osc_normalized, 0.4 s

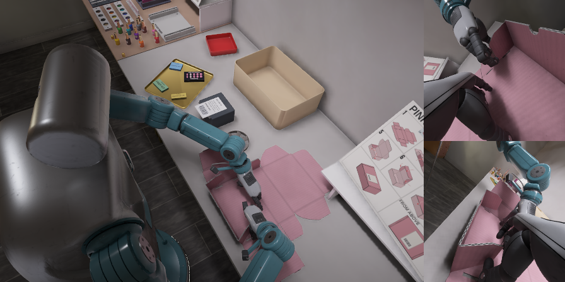R 427 -177 37, 3 16 -99, 24 96 16, 29, tips 16 16 107, 16 77 107, 6 44 74. L 495 -89 12, 13 2 -99, -15 99 0, 76, tips 15 15 122, 15 -108 123, 6 -44 74. Base. Camera 135 -437 1030, 28 51 -81, 88 -48 1

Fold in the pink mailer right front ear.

[-0.180, 0.210, -0.079, -0.033, -0.015, 0.272, 0.40, 0.000, 0.000, 0.000, 0.000, 0.000, 0.000, 0.000, 0.000, 0.000, 0.000, 0.000, 0.000, 0.000, 0.000, 0.000, -0.28, 0.001, 0.007, -0.006, 0.000, 0.006, 0.000, 0.000, 0.000, 0.000, 0.000, 0.000, 0.000]
